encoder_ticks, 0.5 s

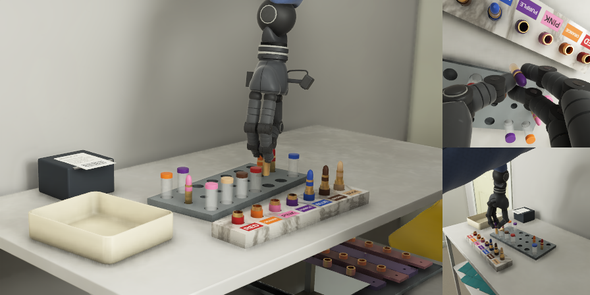R joints 116 27 -115 114 -60 18 83, 678 -14 124, -2 17 -99, -9 98 17, 0, tips 0 -12 175, 15 15 179, -15 -1 173. Torso joints 570. Camera 67 1276 472, 47 -85 -24, -87 -49 2
3369,2356,745,3348,1368,2249,2988,0,0,-12,175,15,15,179,-15,-1,173,570

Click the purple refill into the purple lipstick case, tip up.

3357,2359,762,3428,1377,2219,3063,0,0,9,164,15,-12,166,-15,-8,169,571
